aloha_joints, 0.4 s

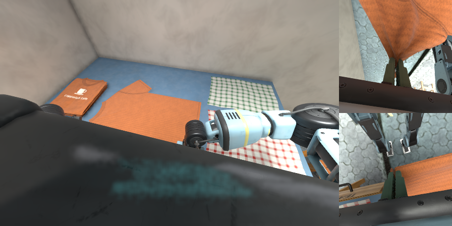R joints 86 16 -111 115 -96 69 -80, 219 -23 868, -29 1 -96, 1 100 1, 4. L joints 91 105 -113 137 78 -83 33, 128 439 922, -32 1 -95, 0 -100 -1, 6. Torso joints 509. Base. Head 14 54. Camera 94 18 1424, 56 14 -81, 25 -97 0
[1.586, 1.828, -1.975, 2.392, 1.359, -1.444, 0.584, 0.05, 1.503, 0.274, -1.942, 2.001, -1.667, 1.210, -1.400, 0.03, 0.509, 0.000, 0.000, 0.000, 0.250, 0.951]

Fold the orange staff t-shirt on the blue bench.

[1.517, 1.870, -2.144, 2.397, 1.127, -1.204, 0.609, 0.06, 1.485, 0.239, -2.012, 2.040, -1.817, 1.180, -1.274, 0.01, 0.510, 0.000, 0.000, 0.000, 0.249, 0.948]
